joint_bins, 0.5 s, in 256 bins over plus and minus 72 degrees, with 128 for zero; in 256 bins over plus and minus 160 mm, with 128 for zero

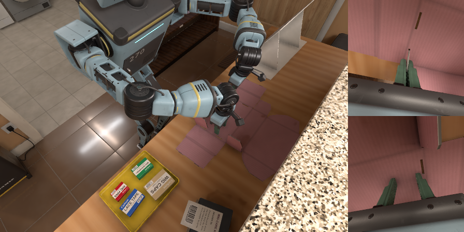R joints 117 11 -103 70 92 -76 60, 578 -43 815, 1 0 -100, 0 -100 0, 43. L joints 116 30 -94 88 -84 89 -121, 519 147 857, -17 -1 -99, 2 -100 1, 3. Torso joints 380. Base. Camera 790 -520 1590, -43 42 -80, 76 65 -7

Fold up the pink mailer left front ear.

128 128 128 128 128 128 128 101 124 125 127 121 125 124 124 7 128 128 128 128
